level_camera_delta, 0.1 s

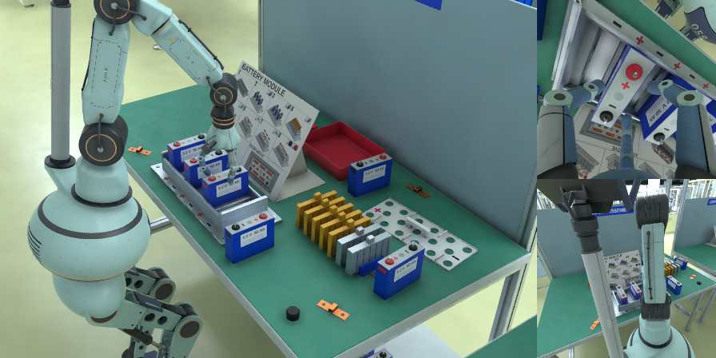R -129 1029 1564, -5 100 -3, -55 0 84, 67, tips 0 -43 147, 35 21 146, -35 21 146. Base. Camera 1153, 0 56 83, 100 0 0

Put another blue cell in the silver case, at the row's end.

R507473482500500500503t500499500i502501500m498501500 B500500500
